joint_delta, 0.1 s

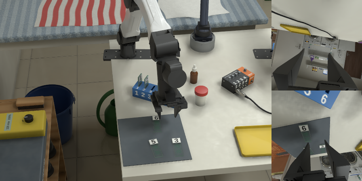R joints 19 31 80 50 91 9, 477 -155 49, 30 8 -95, -17 99 2, 48. L joints 0 -42 154 5 88 -1, 351 294 117, 89 -3 -45, 4 100 0, 75. Camera 1563 -203 1031, -78 -4 -63, -3 100 -2

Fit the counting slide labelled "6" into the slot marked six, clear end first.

R497500500503499502500
